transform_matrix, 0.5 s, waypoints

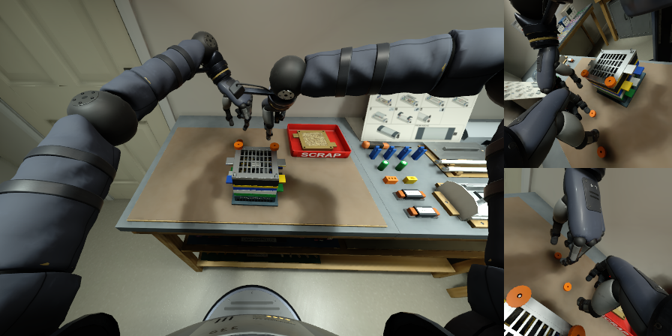R 574 -50 148, 0 -1 -100, 100 6 0, 22, tips 15 21 124, 15 73 125, 6 43 74, -10 40 66, -22 39 60. L 607 45 150, 0 0 -100, 50 87 0, 21, tips 15 -21 124, 15 -72 125, 6 -43 74, -10 -40 66, -21 -39 59. Base. Head 0 48. Camera 129 0 466, 67 0 -74, 0 -100 0
right matrix: -0.062 0.998 0.004 0.574 0.998 0.062 -0.007 -0.050 -0.007 0.003 -1.000 0.148; gripper: 0.022; thumb: 0.015 0.021 0.124; index: 0.015 0.073 0.125; middle: 0.006 0.043 0.074; ring: -0.010 0.040 0.066; little: -0.022 0.039 0.060
left matrix: -0.867 0.498 -0.003 0.607 0.498 0.867 0.004 0.045 0.005 0.002 -1.000 0.150; gripper: 0.021; thumb: 0.015 -0.021 0.124; index: 0.015 -0.072 0.125; middle: 0.006 -0.043 0.074; ring: -0.010 -0.040 0.066; little: -0.021 -0.039 0.059
base: 0.000 0.000 0.000
head: -0.002 0.837

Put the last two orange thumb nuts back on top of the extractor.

right matrix: -0.601 0.799 0.001 0.595 0.799 0.601 0.001 -0.047 0.000 0.001 -1.000 0.094; middle: 0.006 0.044 0.074; little: -0.021 0.039 0.060
left matrix: -0.997 0.080 0.001 0.656 0.080 0.997 0.005 0.048 -0.001 0.005 -1.000 0.104; thumb: 0.016 -0.021 0.124; middle: 0.006 -0.043 0.075; ring: -0.010 -0.040 0.065
head: -0.003 0.837
